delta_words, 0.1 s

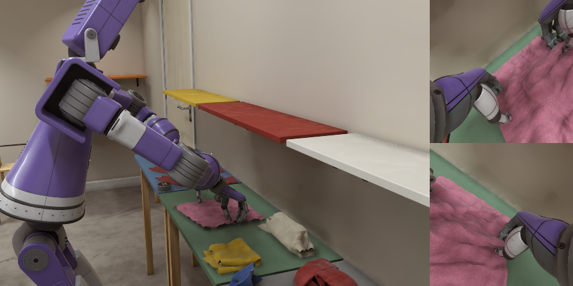R 55 590 1406, 0 100 0, 96 0 29, 13, tips 15 34 124, 21 61 125, 4 63 125, -13 57 122. L -36 582 1586, 1 100 1, -97 1 -23, 54, tips 15 -12 124, 21 -82 125, 4 -82 125, -13 -81 121. Base. Camera 605, 0 22 98, 100 2 0

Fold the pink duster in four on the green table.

R down 3 near 1 tipaway 0 open 2t500498501i500501500m500500500r500500500 L left 3 down 1 near 2 tipaway 0 close 1t500500500i500500500m500500500 B500500500
